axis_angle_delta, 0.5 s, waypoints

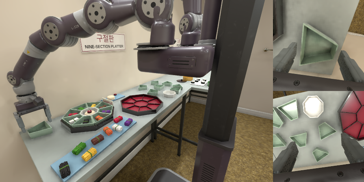R 285 -299 276, 0 0 -100, 0 100 0, 94. L 519 477 53, 0 0 -100, -1 100 0, 90. Base. Camera -167 553 372, 61 -72 -33, -77 -63 -4

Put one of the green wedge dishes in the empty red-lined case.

right position: 0.0 0.0 0.0; rotation: 0.60 -0.80 0.00 0.2
left position: 0.0 0.1 -1.7; rotation: 0.17 -0.51 0.84 0.4
base: 0.0 -0.1 0.0
